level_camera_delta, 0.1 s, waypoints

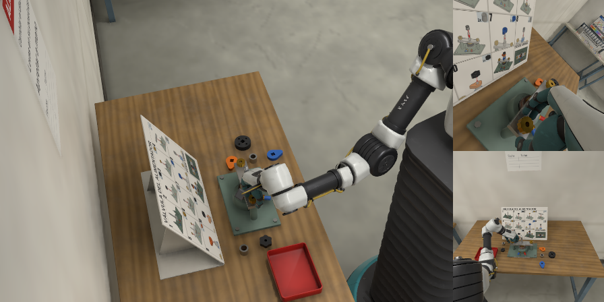R 3 1452 1107, 0 100 0, -47 0 88, 36, tips 15 21 124, 23 72 126, 6 72 125, -10 41 66, -22 39 59. Base. Camera 1562, -4 74 67, 100 5 0

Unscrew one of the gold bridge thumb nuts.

R500499501501533500488t500509500i500491500m500491500r500500499l500499500 B500501500
